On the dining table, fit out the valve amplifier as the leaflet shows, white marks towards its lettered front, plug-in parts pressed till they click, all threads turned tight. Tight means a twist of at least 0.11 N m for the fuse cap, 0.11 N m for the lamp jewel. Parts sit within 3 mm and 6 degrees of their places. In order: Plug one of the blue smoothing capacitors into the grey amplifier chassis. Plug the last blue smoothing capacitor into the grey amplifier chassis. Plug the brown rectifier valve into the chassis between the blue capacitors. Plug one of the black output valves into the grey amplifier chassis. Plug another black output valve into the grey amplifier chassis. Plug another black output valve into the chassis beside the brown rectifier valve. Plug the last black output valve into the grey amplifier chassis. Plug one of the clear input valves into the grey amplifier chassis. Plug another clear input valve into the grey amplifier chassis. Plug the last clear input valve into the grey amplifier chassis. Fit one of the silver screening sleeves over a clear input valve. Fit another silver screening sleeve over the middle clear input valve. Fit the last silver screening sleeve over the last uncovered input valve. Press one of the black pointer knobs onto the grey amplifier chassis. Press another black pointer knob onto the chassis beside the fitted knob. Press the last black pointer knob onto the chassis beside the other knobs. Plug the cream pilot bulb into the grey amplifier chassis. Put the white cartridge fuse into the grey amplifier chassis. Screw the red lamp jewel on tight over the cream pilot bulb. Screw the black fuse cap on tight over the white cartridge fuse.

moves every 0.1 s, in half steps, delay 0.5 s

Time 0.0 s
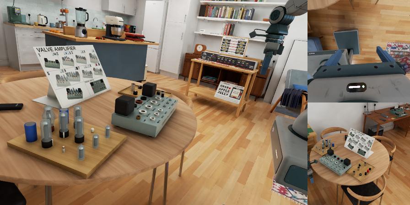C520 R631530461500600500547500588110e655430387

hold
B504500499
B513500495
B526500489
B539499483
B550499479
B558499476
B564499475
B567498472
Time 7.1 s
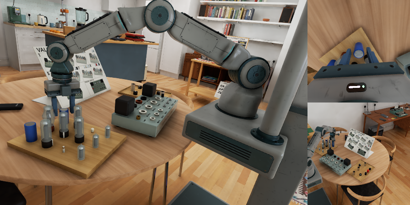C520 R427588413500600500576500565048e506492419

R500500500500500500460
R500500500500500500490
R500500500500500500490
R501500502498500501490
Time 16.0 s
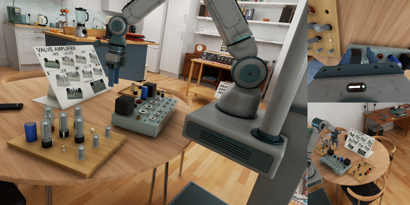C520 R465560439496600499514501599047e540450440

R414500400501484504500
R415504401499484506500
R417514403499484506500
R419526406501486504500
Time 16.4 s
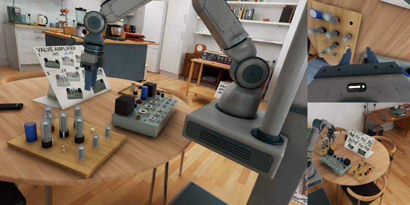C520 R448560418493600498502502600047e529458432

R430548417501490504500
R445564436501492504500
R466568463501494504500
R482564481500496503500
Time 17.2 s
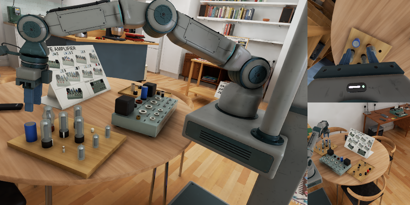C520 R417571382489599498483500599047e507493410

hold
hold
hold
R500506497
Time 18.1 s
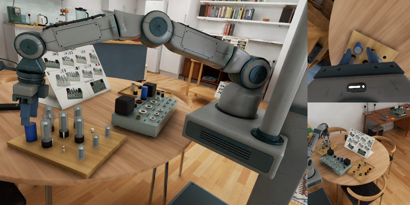C520 R415580380488599498482500598047e505502407

hold
hold
R500500500
R500500500500500500460
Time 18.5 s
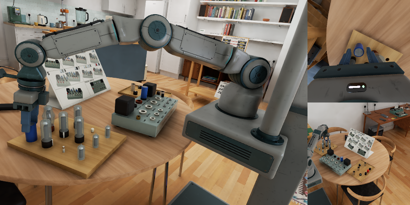C520 R416587380488599498482500598047e504506407

R500500500500500500460
R500500500500500500469
hold
hold
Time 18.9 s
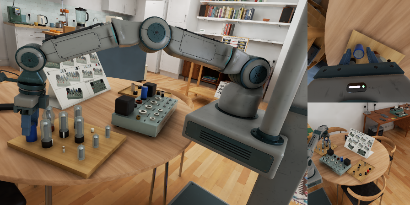C520 R416588380488599497482500598047e504506407

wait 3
R501488502
R501472502
R501446502
R501422502500502500500
R509396508500506500500
R518380519500510500500
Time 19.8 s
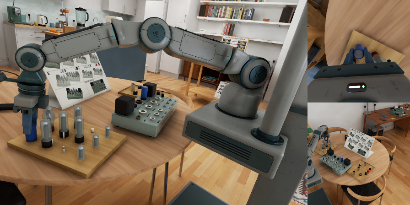C520 R415588379488599498482500598030e504506406

R535378536499512498500
R552392551500514497500
R571418569500516497500
R585446583502518499500
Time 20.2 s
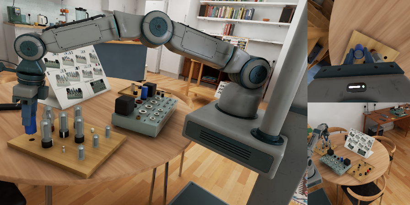C520 R416578380488599498482500598030e505501407

R594472591500518500500
R598488593499518498500
R599498595500518497500
R598500596502518499500
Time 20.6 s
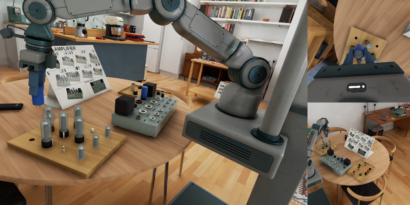C520 R422555386488599498490500600030e512480412

R598500593500518500500
R597498595500520500500
R597500595500518497500
R597504595500516497500
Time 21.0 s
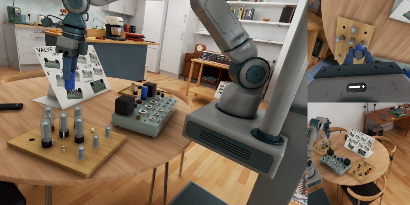C520 R443547406487599500505501600030e532454425

R595516593500516500500
R592530588500516500500
R578554574502512499500
R559572556502510499500
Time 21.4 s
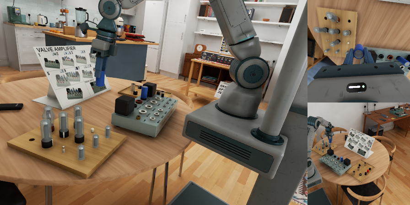C520 R461547424487599502516500599030e544445429

R537578535500508500500
R519568518
R508548507500502500500
R504530502
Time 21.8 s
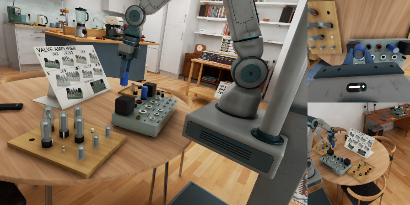C520 R480551443488599503527501596030e557439434

hold
R500504500
hold
hold
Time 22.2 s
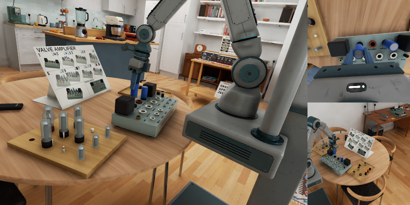C520 R489566451488599504533501594030e553441438

R500498500
hold
hold
hold
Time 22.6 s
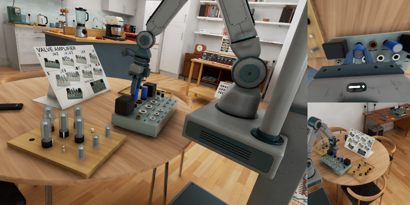C520 R490570451488599504533500594030e551443439

R500502500
R500506500
R503510500
R503510500
R502510499
R500510500
R500510500
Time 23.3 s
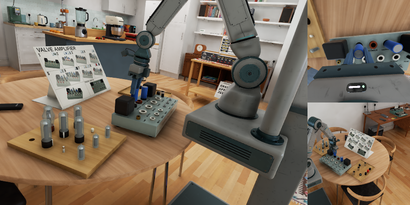C520 R489570451488599504533500594030e550443439

R500508500
R500510500
R500512500
R500514500
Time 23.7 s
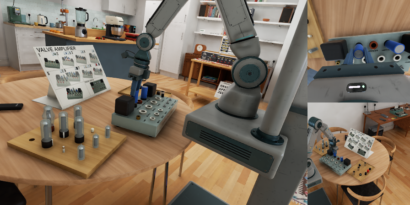C520 R490572451488599504533500594030e549444439

R500518500
R500520500
hold
hold
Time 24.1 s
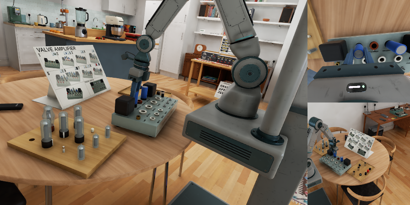C520 R490573451488599504533500594030e548444439

R500504500
R500498500
R500496500
hold
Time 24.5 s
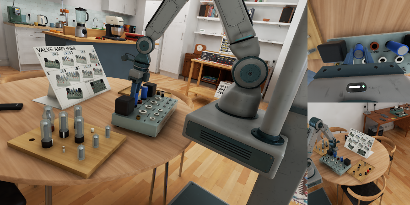C520 R490575451488599504533500594031e547445440

hold
R500500500
hold
hold
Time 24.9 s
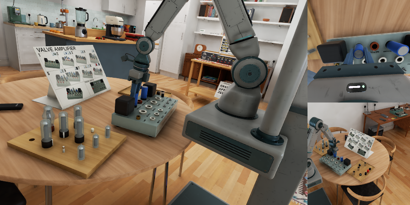C520 R490575451488599504533500594030e547445440

hold
R500500500500500500510
hold
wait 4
R500486500
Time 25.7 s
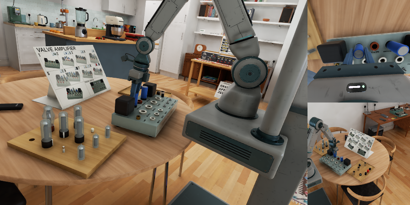C520 R490575451488599504533500594040e547445440

R500472500
R494454495500498500500
R483444485502496499516
R455450464500492497500
R430466443499486496500
R408484427501480494500
R399492419501474494500
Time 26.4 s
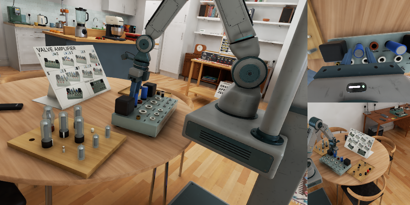C520 R490571451488599504533500594040e550443439

R396498416501472494500
R396502419499470493500
R396504416499468493500
R396504416499468493500
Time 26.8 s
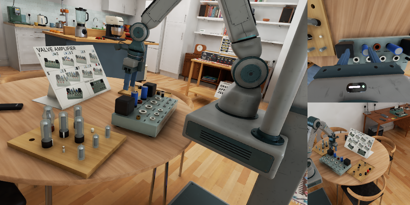C520 R481563444489599503528500596056e550443436

R395504414499470496500
R398506417499472496500
R403510421498476497500
R409516429498482497500
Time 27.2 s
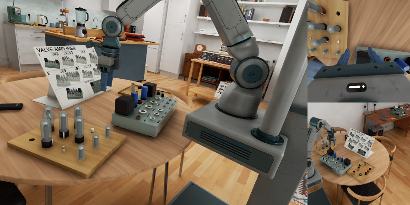C520 R457562425495600502505498600056e531456430

R429524444499488498500
R448530459500492500500
R469526476
R484522489500498503500
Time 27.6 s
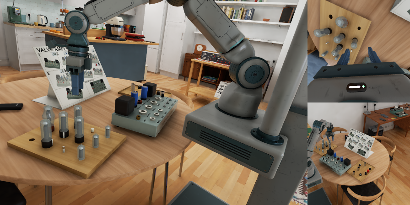C520 R439562410499600501486499599056e519469425

hold
hold
hold
R500500500
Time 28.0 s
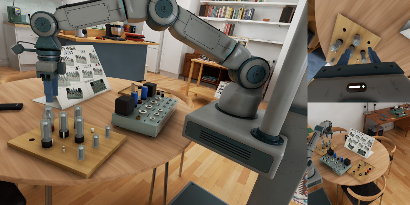C520 R424567398501600500477500597056e507490417

hold
hold
R499508498
R499520498
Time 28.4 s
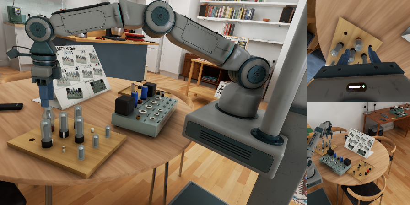C520 R422570396500600500476500597056e506494415

R499540498500496500500
R500552500
R500558500500496500500
R500552500
R500540500
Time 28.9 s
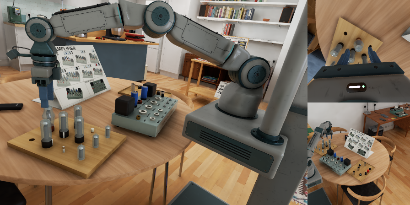C520 R422571396500600500476500597056e506494415

R500524500
R501512502
hold
R500498500
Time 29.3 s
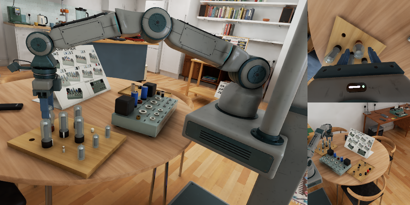C520 R422582396500600500473500596056e504499415

R500498500500500500460
R500500500500500500460
R500500500500500500460
hold
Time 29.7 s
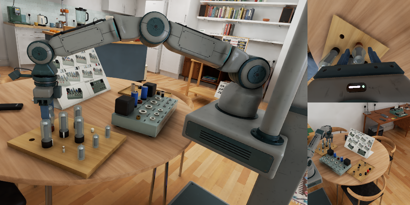C520 R422586396500600500473500596056e503502415

hold
hold
hold
hold
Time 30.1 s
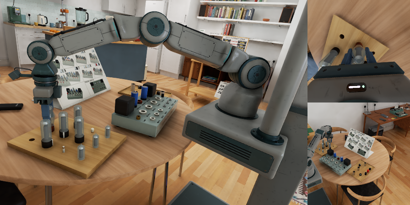C520 R422586396500600500473500596039e503502415

hold
R500490500
R500476500
R501450502
R505428504500502500500
R514404512500506500500
R527394525499512498500
R546396546499514498500
R564412562500516500500
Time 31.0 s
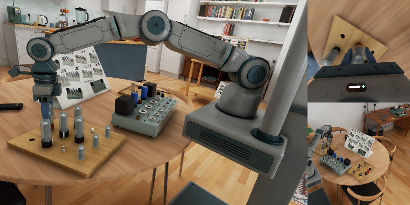C520 R422583396500600500473500596039e504501415

R579436575500518500500
R590458582500520497500
R593474587500522497500
R593482587500522500500
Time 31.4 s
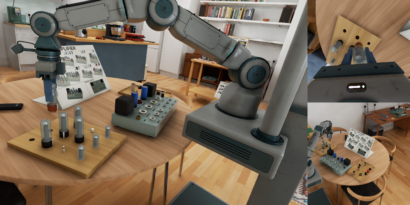C520 R425564400500600500479500598039e508488417

R594486589500522500500
R594486589499522498500
R593486590500522497500
R593486590502522499500
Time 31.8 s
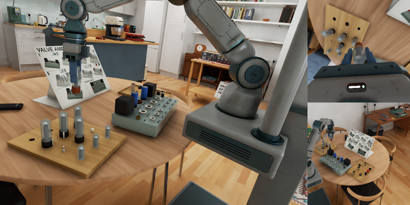C520 R444551417500600500494500600039e525461429

R593488587502522499500
R593492587500520500500
R592508586499518498500
R588526581499516498500
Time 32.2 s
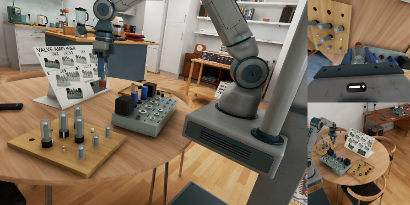C520 R461549433500600500508501600039e537451434

R572552566502514499500
R551570549502512499500
R531574529502508499500
R517564515500506500500
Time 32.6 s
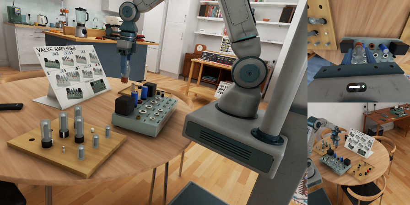C520 R480547451499600500522500597039e552442438

R506544505
R501528502
R500514500
hold
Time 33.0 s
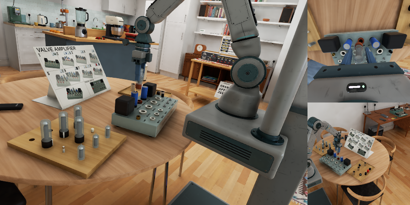C520 R494561465500600500532500595039e555442444

hold
hold
hold
hold
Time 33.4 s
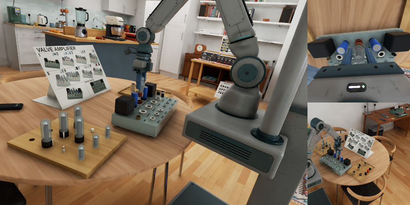C520 R495567465500600500533500594039e551444445

hold
R500502500
R500506500
R500510500
R500510500
R500510500
R500510500
R500510500
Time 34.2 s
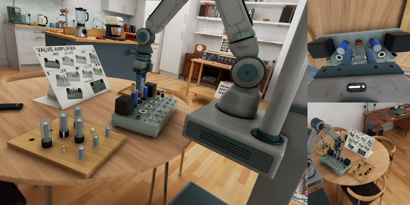C520 R495568465500600500533500594039e551444446

R500510500
R502510499
R500514500
R500516500
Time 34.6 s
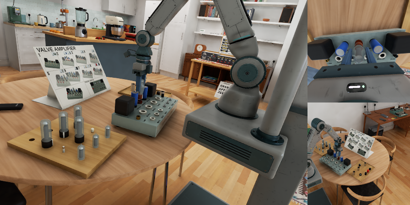C520 R495570465500600500533500594039e550445446

R500520500
R502522499
R502522499
hold
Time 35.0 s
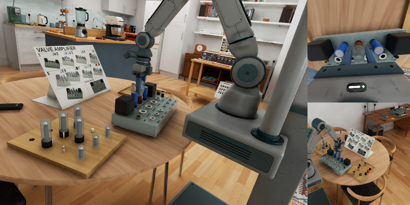C520 R495572465500600500533500594039e548446447

hold
R502506499
R500498500
hold
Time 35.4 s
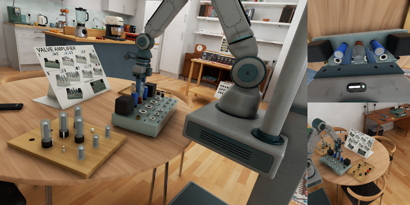C520 R495573465500600500533500594039e547447447

hold
hold
hold
R500498500500500500510
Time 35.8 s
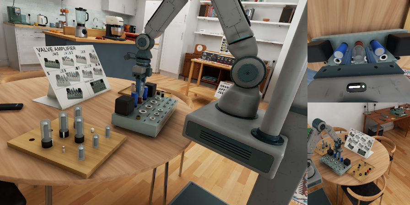C520 R495573465500600500533500594039e547447447

hold
hold
hold
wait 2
R502490499
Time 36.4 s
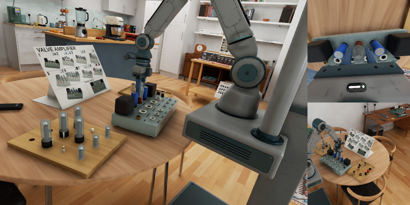C520 R495573465500600500533500594048e547447447

R502476499
R500454500
R498436501
R494428495
R486430485500500500497
R466450463
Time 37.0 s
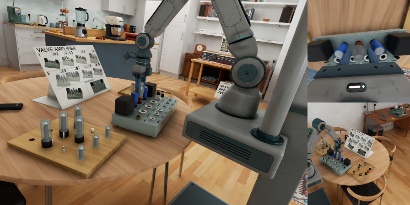C520 R495572465500600500533500594049e548446447

R446470441500502500500
R430494420499504498500
R421506412
R417516407500504500500
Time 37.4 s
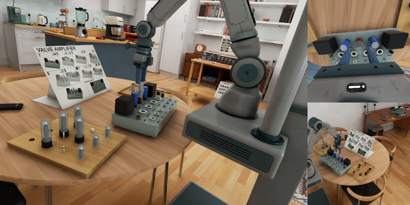C520 R494559464500600500533500594048e555442444

R416520406500504500500
R417522407500504500500
R417522410498504501500
R419524409500504503500
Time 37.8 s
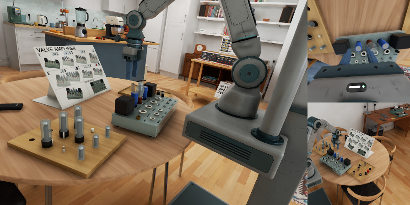C520 R483554451500600500535500594046e553442439

R420526410500504503500
R426530415500504500500
R436534428
R453538446
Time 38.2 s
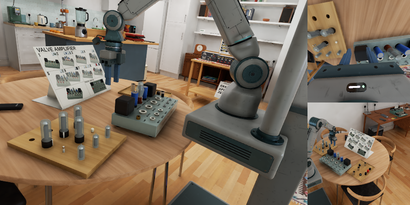C520 R465557432501600500538500593046e540449433

R466538463500502503500
R480530480
R491522492
hold
